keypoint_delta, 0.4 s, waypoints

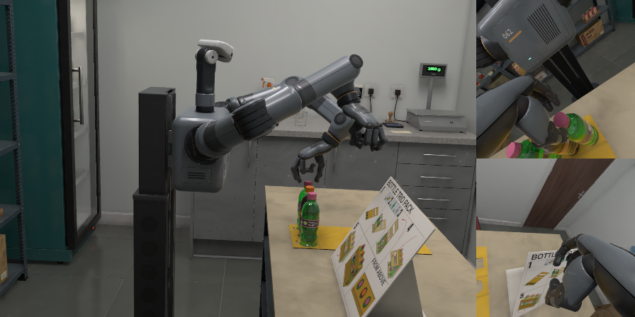R 375 325 1496, 0 100 1, 67 0 -74, 12, tips 17 27 107, 26 66 109, 6 44 75, -13 40 67. L 254 479 1739, 0 100 0, 100 0 2, 42, tips 16 -18 123, 26 -76 125, 6 -76 125, -13 -40 66. Base. Camera 663, 1 24 97, 100 -4 0

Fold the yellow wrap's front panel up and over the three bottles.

R514520548516500512508500496t500500500i500500500m500500500r500500500 L508460536496505501472495475t500508501i501493500m500493500r500499499 B500500500
